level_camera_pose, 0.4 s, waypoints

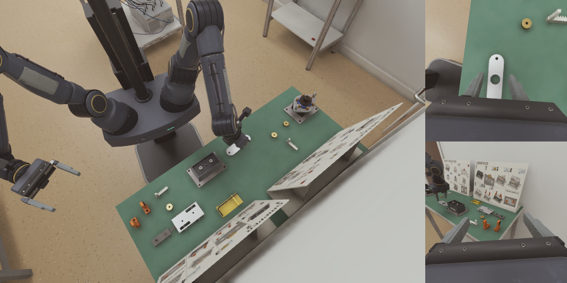R -486 677 189, 92 20 -33, -32 -11 -94, 110. L 74 836 433, 29 93 24, 64 0 -77, 51. Base. Camera 890, -4 89 45, 100 4 0
R378669297592520467468489406110 L518709358529593524564500423051 B500500500

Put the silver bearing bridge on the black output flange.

R379669297592520467469489406110 L517711357528593524564500423051
